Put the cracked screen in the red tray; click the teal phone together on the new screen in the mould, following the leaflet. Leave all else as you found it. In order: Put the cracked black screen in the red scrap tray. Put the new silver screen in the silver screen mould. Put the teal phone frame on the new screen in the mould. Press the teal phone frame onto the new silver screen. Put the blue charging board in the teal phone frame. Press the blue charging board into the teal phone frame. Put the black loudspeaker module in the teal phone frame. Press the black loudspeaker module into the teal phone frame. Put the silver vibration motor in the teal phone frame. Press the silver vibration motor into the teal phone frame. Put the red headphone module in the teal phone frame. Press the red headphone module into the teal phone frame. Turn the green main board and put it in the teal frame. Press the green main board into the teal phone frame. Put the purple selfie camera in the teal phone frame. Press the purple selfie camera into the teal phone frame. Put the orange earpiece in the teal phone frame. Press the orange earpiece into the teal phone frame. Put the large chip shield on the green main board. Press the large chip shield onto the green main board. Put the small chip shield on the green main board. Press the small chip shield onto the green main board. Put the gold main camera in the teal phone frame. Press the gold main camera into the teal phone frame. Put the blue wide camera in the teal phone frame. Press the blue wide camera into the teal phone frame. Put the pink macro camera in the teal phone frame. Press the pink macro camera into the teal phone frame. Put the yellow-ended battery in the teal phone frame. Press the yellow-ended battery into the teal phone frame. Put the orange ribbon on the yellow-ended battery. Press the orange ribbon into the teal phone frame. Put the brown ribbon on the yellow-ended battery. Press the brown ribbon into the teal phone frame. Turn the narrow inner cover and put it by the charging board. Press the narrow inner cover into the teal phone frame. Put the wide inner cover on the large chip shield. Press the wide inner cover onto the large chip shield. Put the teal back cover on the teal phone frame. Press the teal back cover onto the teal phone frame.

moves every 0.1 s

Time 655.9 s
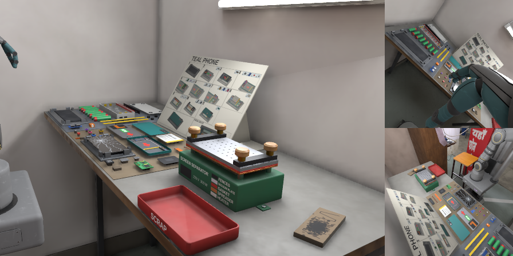C516 R353533516500600500586500551081t513490603i518589604m503590605e378497437

R501499499
B498505501
B492516504
R500500501 B485531508
B479542511
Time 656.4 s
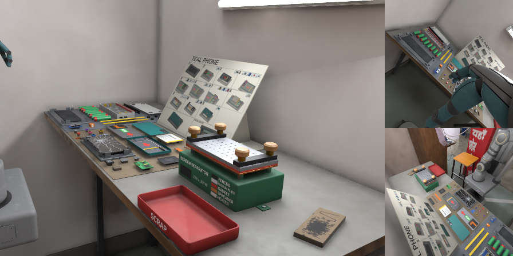C516 R344532520500600500585500552081t513490603i518589604m503590605e373497441

B477546513
B479542512
B484531509
B492516504
hold
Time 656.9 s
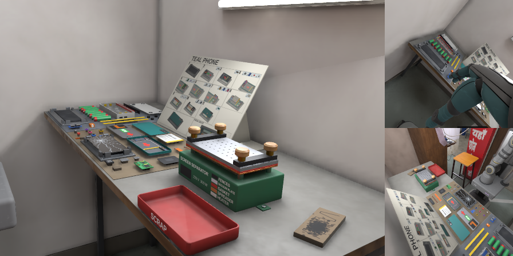C516 R325533529500600500584500555081t513490603i518589604m503590605e355497452

hold
hold
hold
hold
hold
R511503497
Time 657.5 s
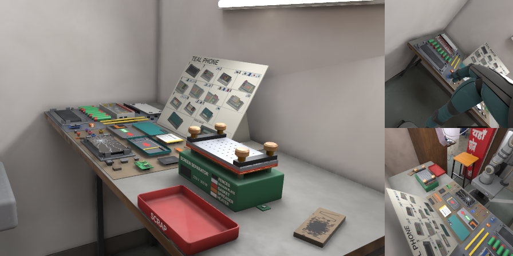C516 R326533529500600500584500555081t513490603i518589604m503590605e355497452

R523507493
R540512488
R552516485
R560519483
R563521482
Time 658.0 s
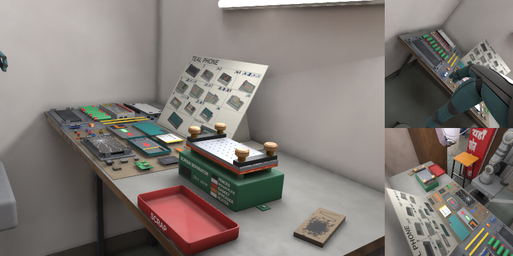C516 R342538525500600500584500555081t513490603i518589604m503590605e362496441

R564521481
R564521481
R564521481
R563521482e512508470
R563521482
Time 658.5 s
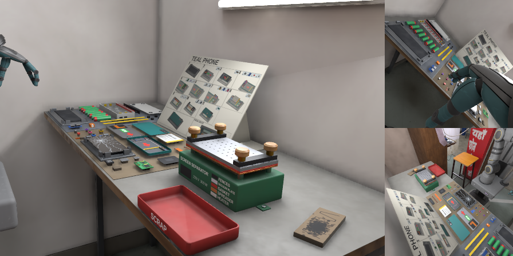C516 R369547518500600500584500555081t513490603i518589604m503590605e368498425

R563521482
R564521481
R563521481
R563521482
R563521482e503503493
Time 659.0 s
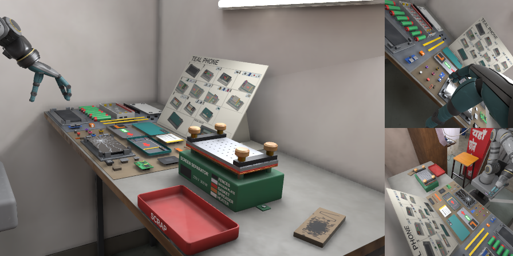C516 R396556511500600500584500555081t513490603i518589604m503590605e370501417

R563521482e504501497
R563521482e504500502
R563521482e503497508
R562522482e504496514
R557523484e506494518
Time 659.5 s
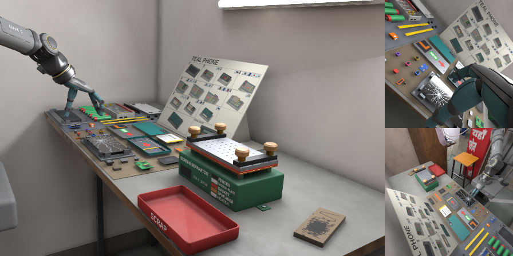C516 R422566505500600500584500555081t513490603i518589604m503590605e372501418

R549526486
R536527490
R524528494
R513526497
R507523499
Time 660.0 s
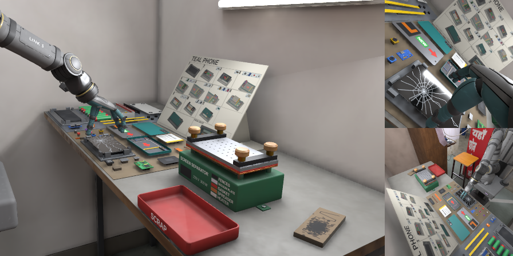C516 R437577501500600500584500555081t513490603i518589604m503590605e373498428

R503514500
R501507500
hold
hold
hold
R501504500
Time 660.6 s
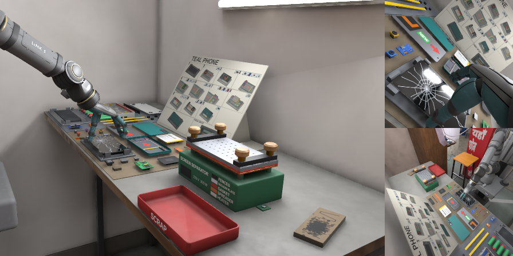C516 R438581501500600500584500555081t513490603i518589604m503590605e373497431

R500509499
R500512499
R500512499500501500500
R500508499
hold
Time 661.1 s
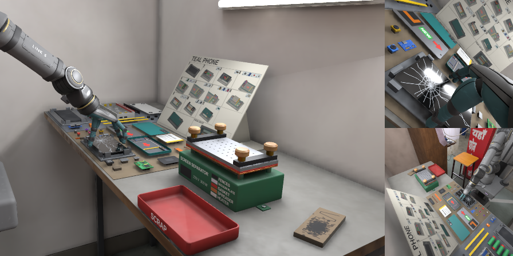C516 R438585501500600500584500554081t513490603i518589604m503590605e372497435

hold
R501500500t500502501i500498501m500497500
Rt500505501i500495501m500495500
Rm500495500
Rt500506500i500495500m500495500
Rt500506500i500495500m500495500
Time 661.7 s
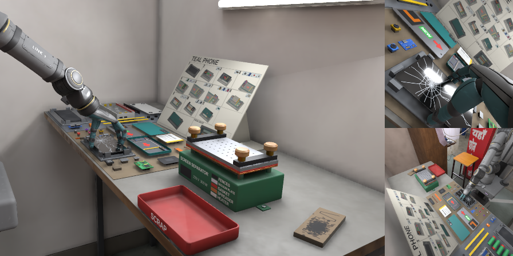C516 R438585501500600500584500554076t513495604i518583605m503584605e372497436

Rt500503500i500497500m500495500
Rt500503501m500499500
Rt500506501i500498501
hold
hold
R501493500t500504501i500496501
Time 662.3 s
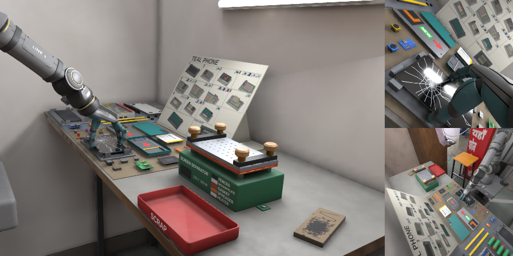C516 R438585501500600500584500554074t513497604i518583605m503583605e372497436

R500485500
R500478500
R501475499
R502474497e504506475
R504475494
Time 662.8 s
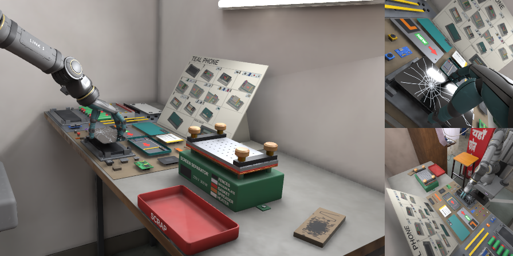C516 R438578501500600500584500554074t513496604i518582606m503583605e373498428

R509478484
R516482473
R524489458
R531495448e504517463
R534499440
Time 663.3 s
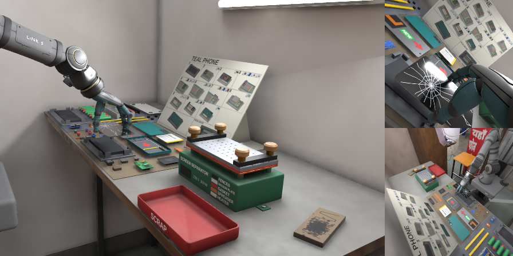C516 R445570488500600500584500554074t513496604i518582606m503583605e374502415

R535500438
R535500438
R535500438e507524468
R536501438
R536501438
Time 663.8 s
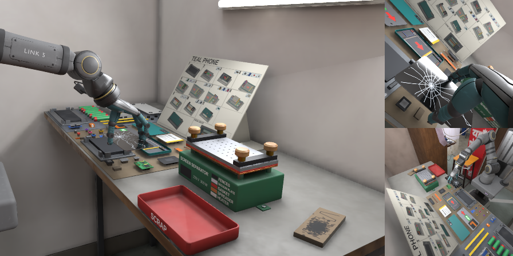C516 R460570465500600500584500554074t513496604i518582606m503583605e378512400

R536501439
R535500439500500500500
R535500438
R535500438e518528484
R535500438e521528488
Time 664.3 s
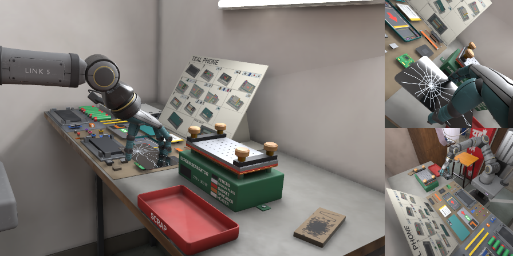C516 R476571439500600501584500554074t513496604i518582606m503583605e383523392

R536500439499500500500
R536500439
R535500440
R532503445
R527507452
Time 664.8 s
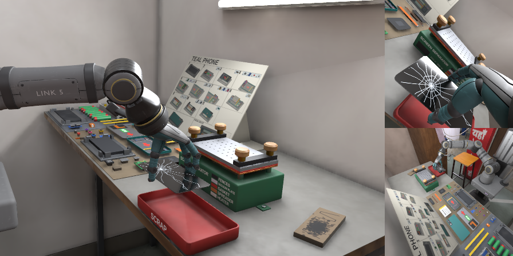C516 R493571411499600501584500555074t513496604i518582606m503583605e395535391

R519514466
R512519479
R506521490
R503520496
R501513499i499498500m500498500
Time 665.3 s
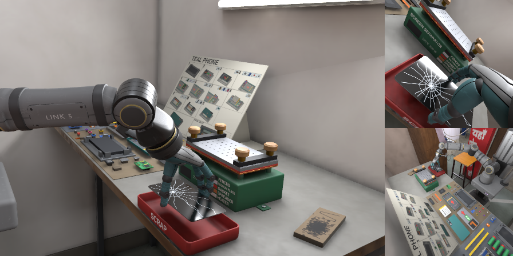C516 R499579401500600500584500554074t513496604i518582606m503583605e401541393

hold
R500501501
hold
hold
hold
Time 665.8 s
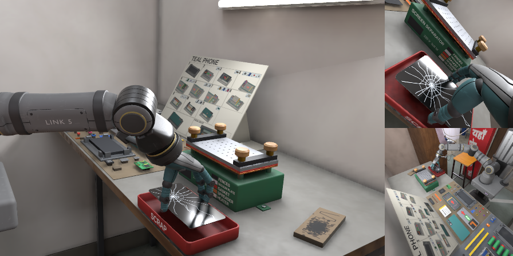C516 R499580401500600500584500554074t513496605i517583605m503583605e401541392

hold
hold
R501499501
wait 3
R498502500503499495500
R497506499505499491500e483503487
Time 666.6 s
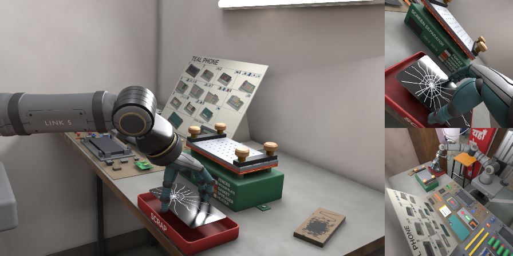C516 R499581402502600502584497555074t513496605i517583605m503583605e400542392

R496509499506499490500e481504486
R497511500504499493500e486502491
R499512500e493502496
R500511500501500499500t500503500i501498500m500499500e497499499
R500508501t500501500i500499500e499501499
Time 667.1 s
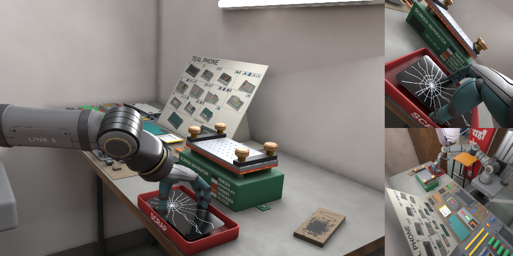C516 R498585401510599507583488555074t513496604i518583605m503583605e395543388

Rt500499500i500501500m500501500e499499500
Rt500499500i499502500
Rt500498500i500502500m500502500
Rt500497500i500502500m500503500
Ri500502500
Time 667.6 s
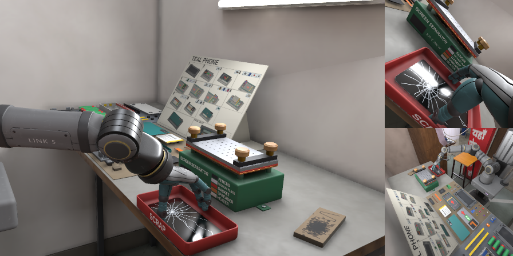C516 R498586401510599507583488555079t513494604i517586605m503585605e395542388

hold
Rt500502500i501497500m500498500
Rt500504501i501496501
R500499500
R501494500499500502500i500498500
R501488500498500504500t500499499i500499500
R502481501496500506500
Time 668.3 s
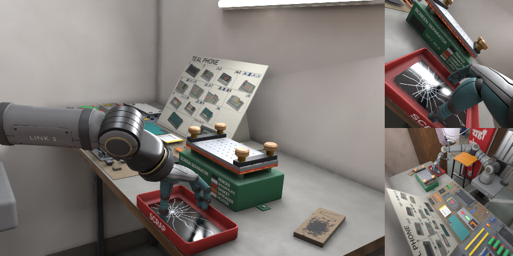C516 R498584401508599506583490555073t513497605i518582606m503583605e396542389

R501478501495500507500i500501500
R501480502496500506500t500499500
R501484502497500505500
R501491501
hold
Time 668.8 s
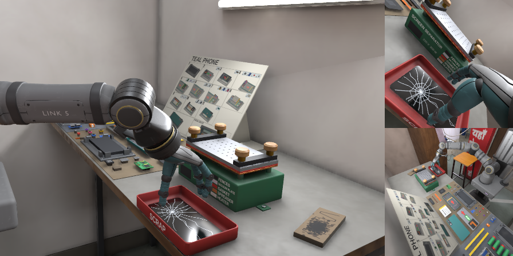C516 R498577402500600501583499555076t513495605i518583606m503583605e400537394

R500499500
hold
hold
R496498508t500494499i500506499m500506500
R491496517
R482495533m500505500
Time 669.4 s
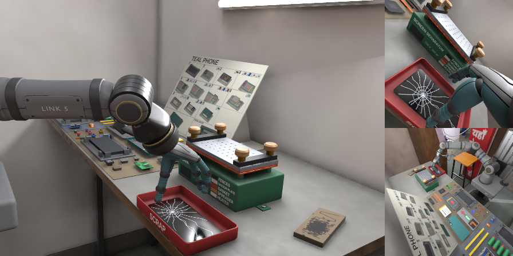C516 R496576405500600500583500555081t513491604i518589604m503588605e399536393

R474496547
R468498558
R465500562
R465501563
R465501562
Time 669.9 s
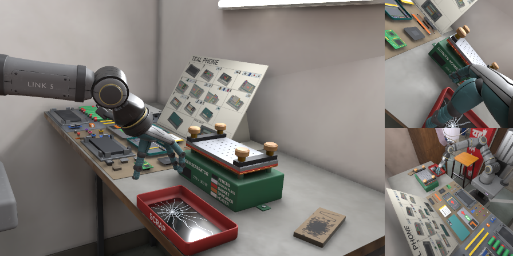C516 R482575428501600500583499555081t513489603i518589604m503589605e386524393

R465501562500499501500
R466500562
R467501563
R469501564e490474526
R471501565e494476529
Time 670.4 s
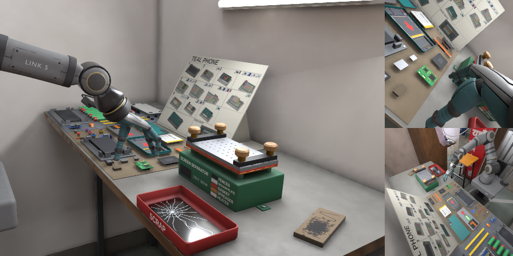C516 R468576452500600500583500556081t513489603i518589604m503589605e379512402

R473500565e497477532
R475500566e499477537
R477500567e500478541
R479500568e502480545
R481500568e502483548
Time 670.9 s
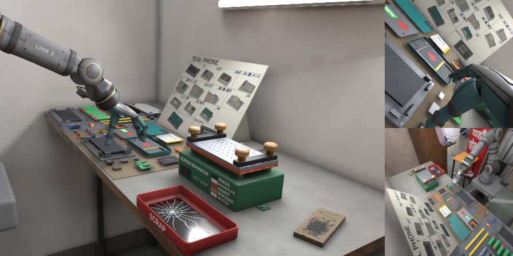C516 R455576482500600500583500556081t513489603i518589604m503589605e378502418

R484500568e503486551
R486500568e504490552
R488499568e510496543
R489498566e520503531
R490499566e530509524
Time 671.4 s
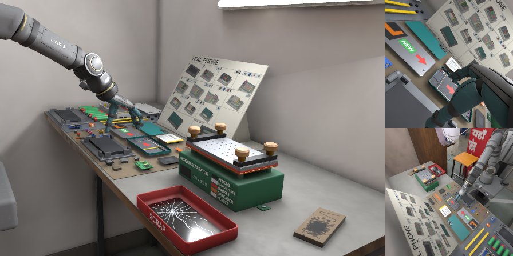C516 R449576510500600500583500555081t513489603i518589604m503589605e380498438

R490500568
R489501570
R489502570e541521532
R490507561e541525529
R492513548e538527524
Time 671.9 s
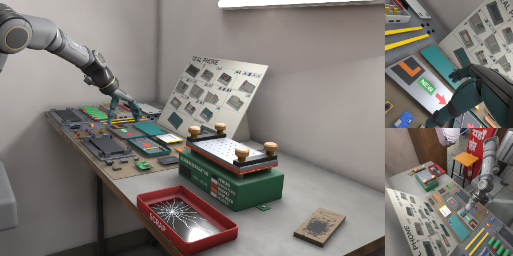C516 R444576536499600499583501556081t513489603i518589604m503589605e396506450

R495518531e529524516
R497519517e519517510
R499515507
hold
hold
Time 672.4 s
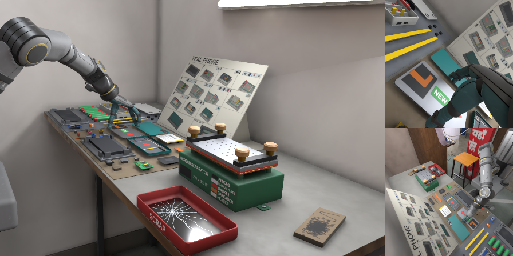C516 R442583544500600500583500556081t513489603i518589604m503589605e404512455

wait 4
R500499499
R500500498
hold
R501500499
hold
hold
R501504499
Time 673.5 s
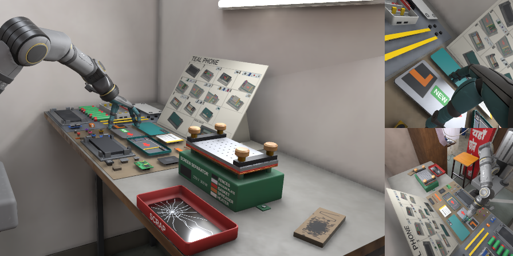C516 R442583544500600500583500556081t513489603i518589604m503589605e404512454

R501508499e506506500
R501511500e509508499
R502511500e510509499
hold
hold
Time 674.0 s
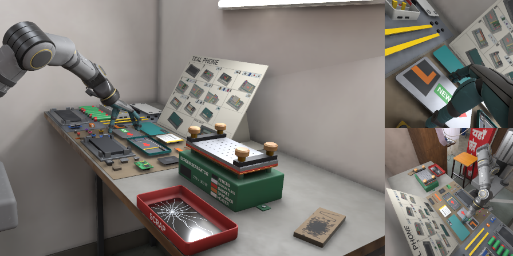C516 R443587544500600500583500556081t513489603i518589604m503589605e407515454

R500501499
Rt500507501i500497501m500497500
Rt500510501i500495501m500495500
Ri500495501m500495500
Rt500506500i500497500m500495500
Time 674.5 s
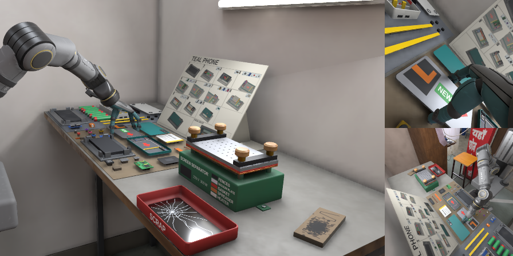C516 R443587544500600500583500556076t513496604i518584606m503585605e407515454

Rt500501500i500503499m500495500
Rm500495500
Rt500505501i500501500m500499500
Rt500507501
Rm500501500
Ri500499500m500499500
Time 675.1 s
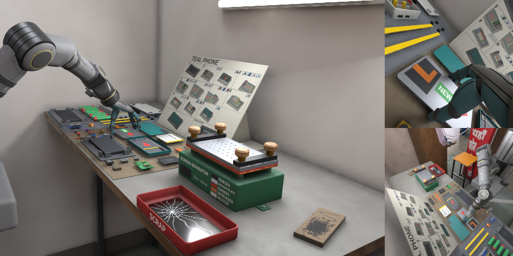C516 R443587544500600500583500556074t513498604i518586605m503585605e407515454

hold
hold
hold
R500492500
R500485500
R501478499
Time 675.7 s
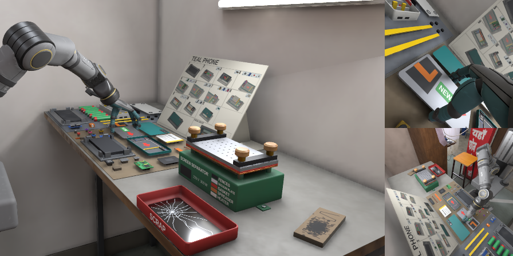C516 R442586544500600500583500556074t513499604i518586605m503585605e407515454

R500476497
R500475491
R498478483t499504501i500498501
R496483467
R493489451
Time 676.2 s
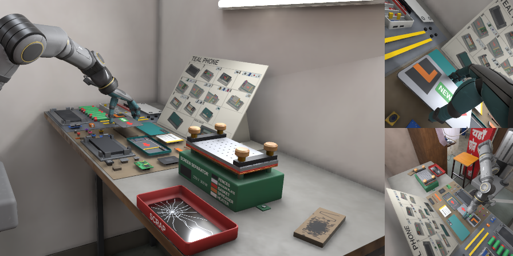C516 R442577541500600500583500556074t513499605i518586605m503585605e403510448

R492495439500501500500
R490499433
R490501433e464488451
R491502435499501501500e472499447
R493506446e482505453
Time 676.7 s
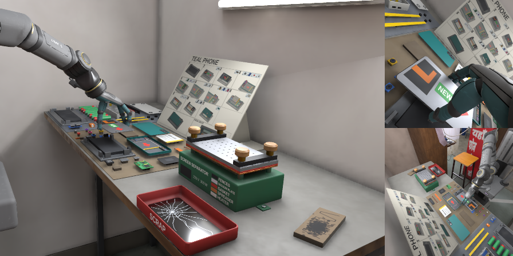C516 R439575512500600500584500555074t512498605i518586605m503585605e389503427

R495510458e487507465
R496514475e492504482
R498516486e496500495
R499512495e499499501
R501507498e500499502
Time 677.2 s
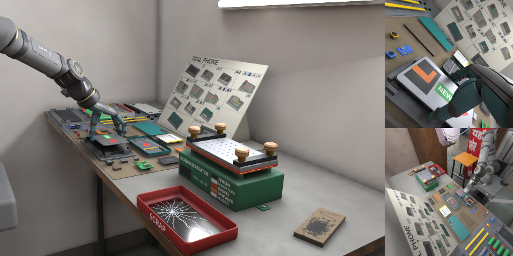C516 R438581501500600500584500555074t512499605i518586605m503585605e385504419

Re500500501
hold
hold
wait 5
R500505500501500500500
R499509500
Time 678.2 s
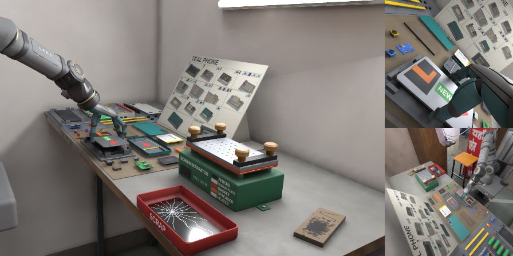C516 R438582501500600500584500555074t512499605i518586605m503585605e385504419

R499511500502500500500
R499510500t501503500
Rt500501500i500499500m500499500
R500503500t500499500i500501500m500501500
Rt500499500i500502499m500502500
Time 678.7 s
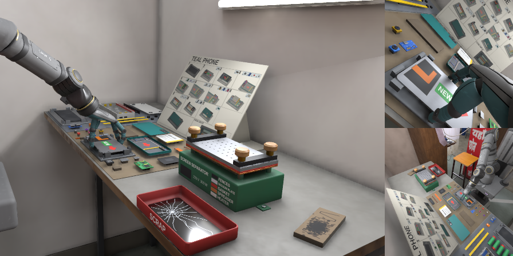C516 R437585501500600502584499555075t512497604i518585606m503585605e384503421

Rt500499500m500503500
Rt500498500m500503500
Rt500497500m500504500
Ri500503499
Ri500504499
hold
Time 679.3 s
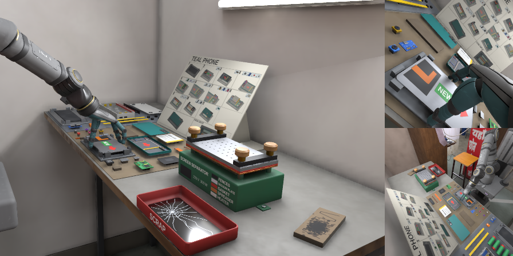C516 R437585501500600502584499555081t512493604i518587605m503590605e384503422

Rt500498500
Rm500499500
Rt500498499
hold
hold
Rt500499500
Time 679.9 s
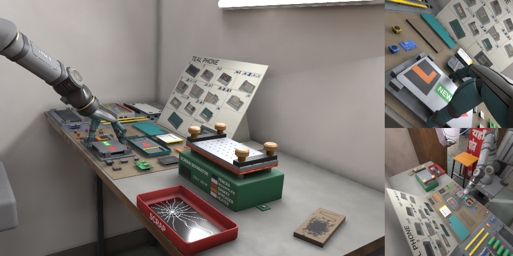C516 R437585501500600502584499555081t512491603i518589604m503589605e384503421

hold
hold
R501492500
R502484500t501499500
R507476501e506507486
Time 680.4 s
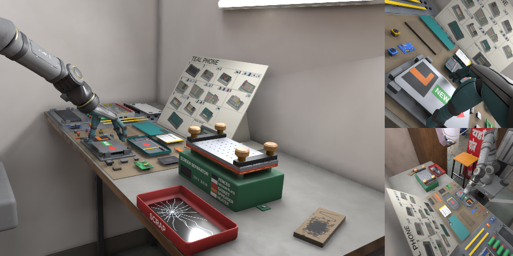C516 R438582501500600502584499555081t513490603i518589604m503589605e384503420

R514475502e510508490
R530480505499500500500e518507501
R546487506e526508511
R558494508e535511517
R562498508499501500500e539517517
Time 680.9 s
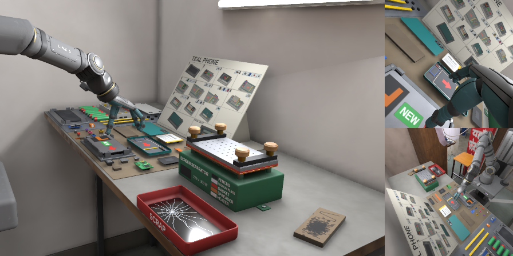C516 R453575504499600501584500555081t513489603i518589604m503589605e393507421

R555505507e538519515
R544511506
R528516504499500499500
R516517502
R506512501
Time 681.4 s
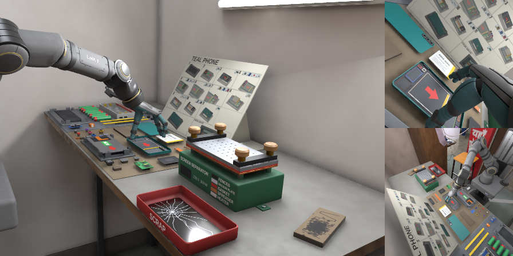C516 R468581506499600499584501554081t513489603i518589604m503589605e405514426

R502506500
hold
hold
hold
R500505500
R500510500501500500500
